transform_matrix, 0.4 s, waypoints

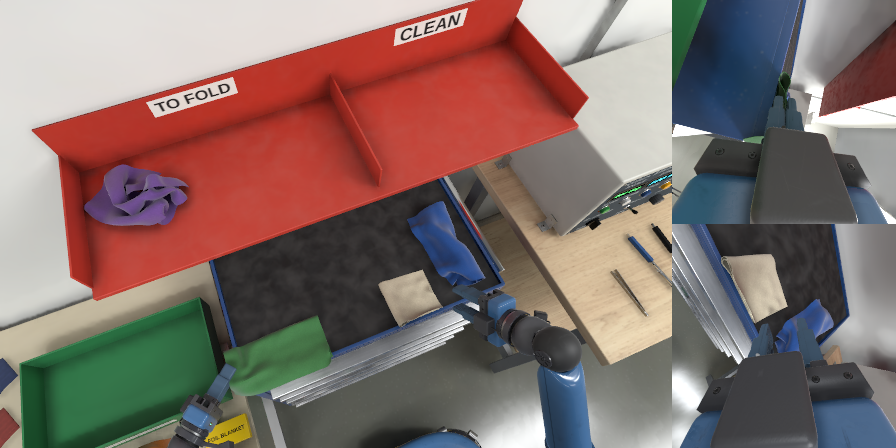R 521 -171 120, 71 24 -66, 70 -18 69, 36. L 583 363 28, 68 -72 -14, 10 -11 99, 5. Base. Camera 390 156 991, 42 -14 -90, -37 -93 -2
right matrix: -0.051 0.698 0.714 0.521 0.955 -0.176 0.240 -0.171 0.293 0.694 -0.658 0.120; gripper: 0.036
left matrix: 0.731 0.096 0.675 0.583 0.682 -0.105 -0.724 0.363 0.002 0.990 -0.142 0.028; gripper: 0.005
base: 0.000 0.000 0.000

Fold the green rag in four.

right matrix: -0.049 0.699 0.714 0.522 0.955 -0.175 0.237 -0.171 0.291 0.693 -0.659 0.120
left matrix: 0.732 0.098 0.675 0.583 0.682 -0.106 -0.724 0.363 0.000 0.990 -0.144 0.027; gripper: 0.003
